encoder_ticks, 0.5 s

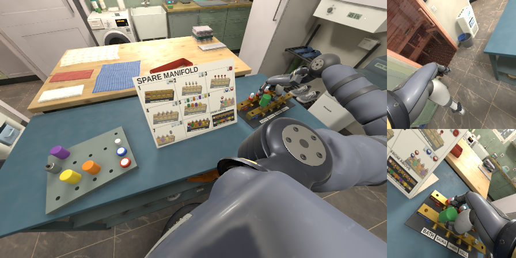R joints 101 137 -92 104 98 -64 -24, 201 -655 122, 0 1 -100, 98 -20 0, 29, tips 15 25 124, 24 70 125, 5 69 125, -10 43 56, -22 42 51. L joints 58 134 -56 123 96 -53 30, 297 557 239, 0 0 -100, -88 -48 0, 96, tips 15 12 123, 21 -106 124, 4 -106 125, -12 -107 122, -28 -104 102. Torso joints 682. Base. Head -45 52. Camera 103 -54 526, 43 -43 -79, -71 -70 0
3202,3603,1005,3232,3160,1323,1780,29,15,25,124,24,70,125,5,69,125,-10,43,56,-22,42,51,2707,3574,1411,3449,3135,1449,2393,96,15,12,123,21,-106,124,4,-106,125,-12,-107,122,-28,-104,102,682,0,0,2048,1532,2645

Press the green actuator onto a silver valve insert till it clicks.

3204,3605,995,3232,3156,1331,1777,15,18,65,107,21,47,117,5,49,117,-10,43,56,-21,41,51,2707,3575,1411,3449,3135,1449,2393,96,15,12,123,21,-106,124,4,-106,125,-12,-107,122,-28,-104,102,682,0,0,2048,1533,2645
